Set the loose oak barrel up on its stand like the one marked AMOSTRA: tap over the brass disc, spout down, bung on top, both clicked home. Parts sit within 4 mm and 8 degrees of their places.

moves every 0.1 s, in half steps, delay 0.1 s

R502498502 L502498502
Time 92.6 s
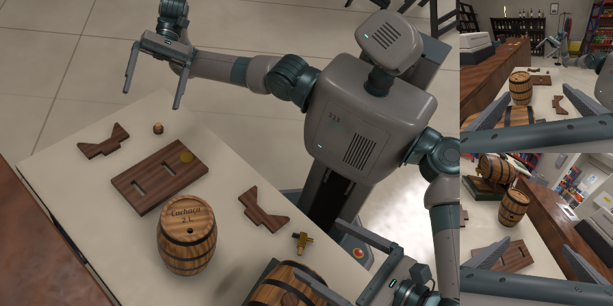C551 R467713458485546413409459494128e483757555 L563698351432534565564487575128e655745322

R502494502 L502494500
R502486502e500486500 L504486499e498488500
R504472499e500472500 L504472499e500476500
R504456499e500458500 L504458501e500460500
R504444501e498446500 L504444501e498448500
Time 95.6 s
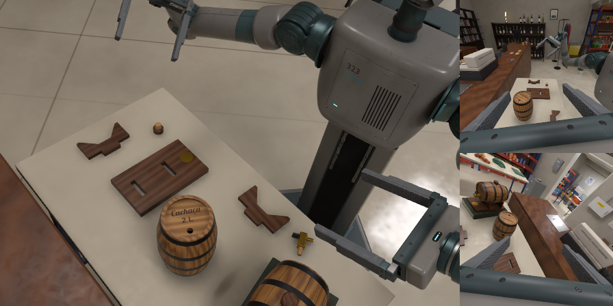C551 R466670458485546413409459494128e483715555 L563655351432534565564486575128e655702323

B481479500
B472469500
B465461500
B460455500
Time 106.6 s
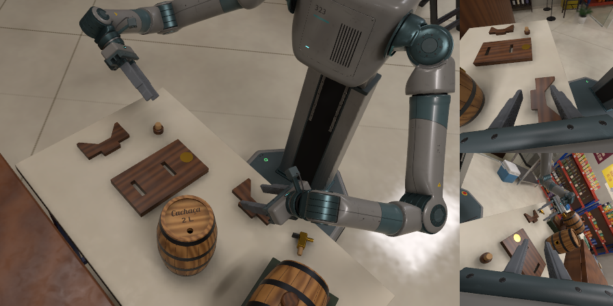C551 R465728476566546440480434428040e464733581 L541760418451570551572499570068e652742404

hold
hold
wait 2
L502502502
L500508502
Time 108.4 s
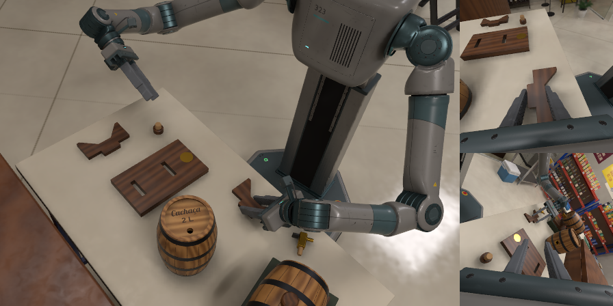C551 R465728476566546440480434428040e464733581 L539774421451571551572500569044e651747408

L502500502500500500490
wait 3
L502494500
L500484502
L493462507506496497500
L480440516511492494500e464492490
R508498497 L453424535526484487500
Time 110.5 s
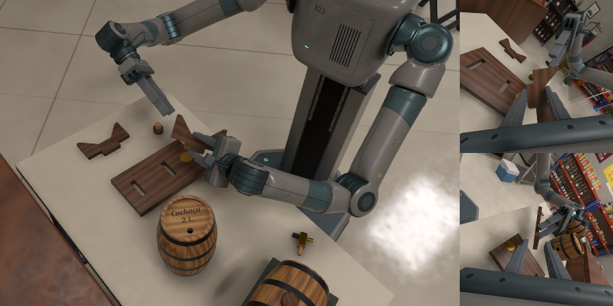C551 R478732466566546440480434428040e467739575 L496742449446544572522425563044e609746417

hold
hold
hold
R508500497
R513504492
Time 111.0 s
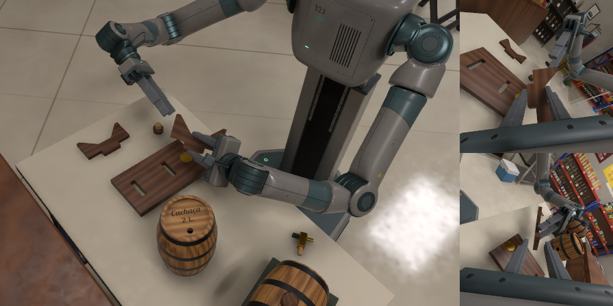C551 R478732466566546440480434428040e467739575 L495742450446544572521425562044e609746417

R529514479
R543522466
R555532454
R558534449
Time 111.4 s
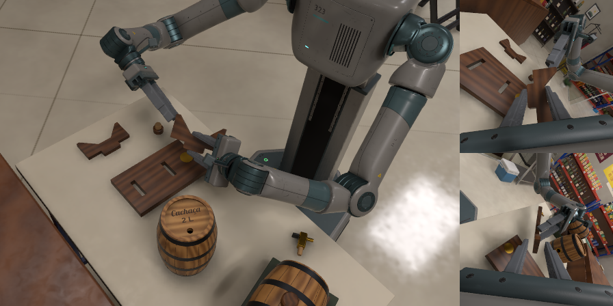C551 R482734462566546440480434428040e468741573 L495742450446544572521425562044e609746417

R555532454
R544526464
R530516476498500500500
R518508489498500500460
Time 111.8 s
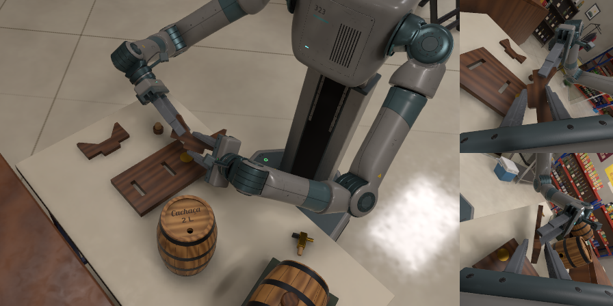C551 R491740454566546440480434428040e472746567 L495742449446544572521425562044e608746417

R509502496
R504500499500500500500
hold
hold
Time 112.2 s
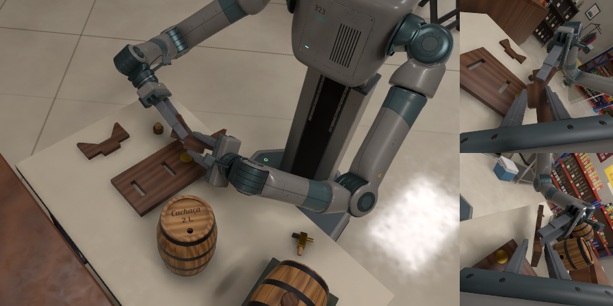C551 R492741453566545440480434428040e472747566 L495742450446544572522425562044e608746417

hold
hold
hold
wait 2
L504498501500500500524
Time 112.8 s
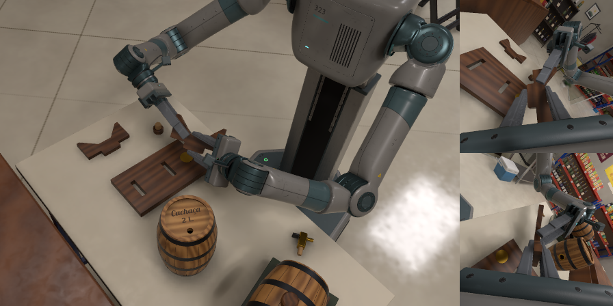C551 R492741453566546440480434428014e472747566 L495742450446544572522425562044e608746417

hold
hold
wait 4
L505496495
L510490490
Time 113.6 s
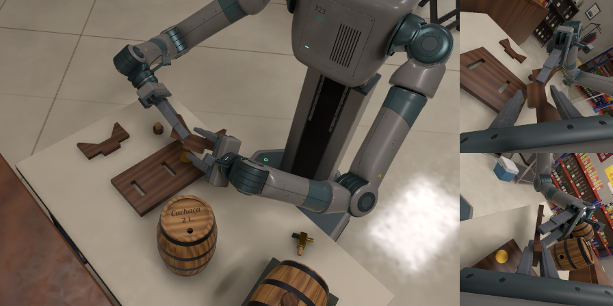C551 R492741453566546440480434428014e472747566 L496742450446544572521425562068e609746417

L523480471
L535470455496502503500
R495498505502502500500 L549456434491504504500
R479500510506504497500 L555446419485508505500
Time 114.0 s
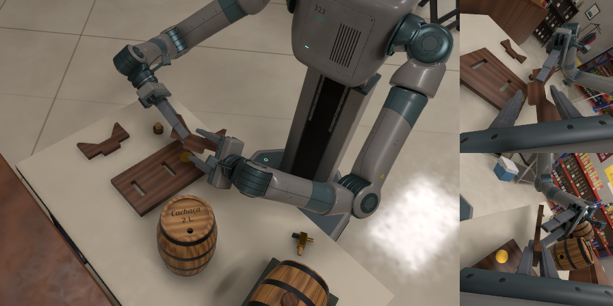C551 R492741453566546440480434428014e472747566 L499739445446545571522426563068e612744413

R443504522513510492500 L559438410477510506500
R408508533520516486500 L558434406471512509500
R375516530527524481500e469464510 L555438409471512509500e516436444
R359522517535528478500e464460490 L549444420473512507500
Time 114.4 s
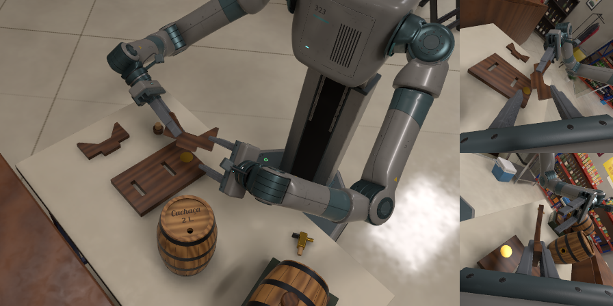C551 R481742457565547440472441424014e469742570 L508730430448552568528435571068e616734403

R354532488542534472500e460460456 L536460443481510506500
R354540457547538469500e456456425 L524474461
R376544431549542469500e462460401 L513488481494504501500
R404544416548540471500
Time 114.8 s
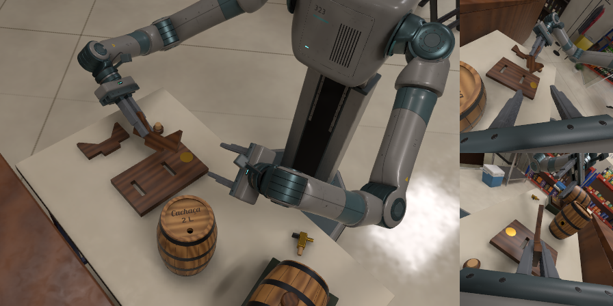C551 R460747456562550439453461421014e464737565 L513724421449557565534444576068e617729399

R456538404544538476500 L504496499498500500500
R503534402537532479500
R531534413528524485500
R537536434518516489500
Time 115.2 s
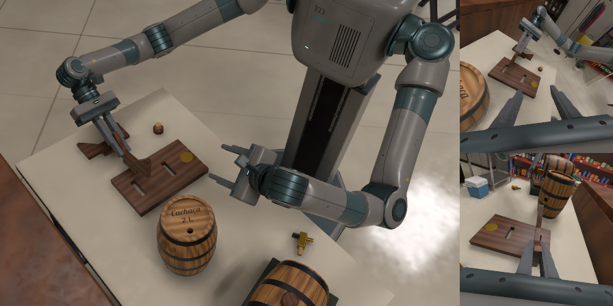C551 R449754440558556440432493427014e461733546 L513723420450558564534445576068e617728398

R527532461
R515524481
R509512494500502500500
hold
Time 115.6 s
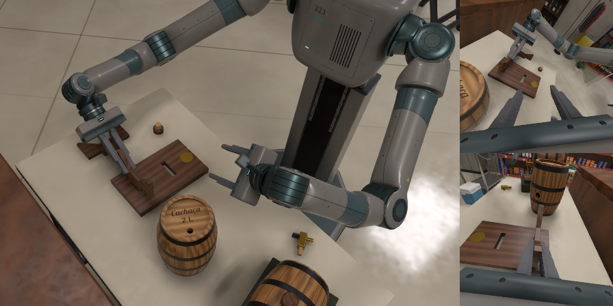C551 R453760433557557441428500431014e463735542 L513723420450558564534445576068e617728398

hold
hold
L504498499
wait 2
R502496500 L506498499
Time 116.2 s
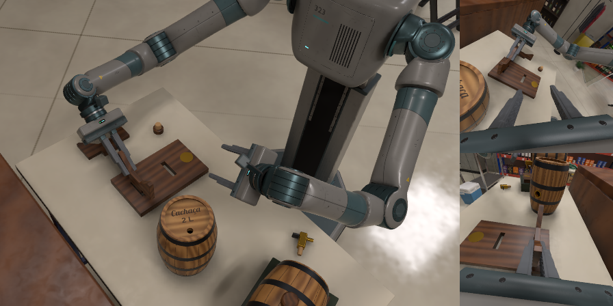C551 R453761433557557441428500431014e463735543 L513723420450558564534445576068e617728398

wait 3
L502498502
hold
hold
R502498502
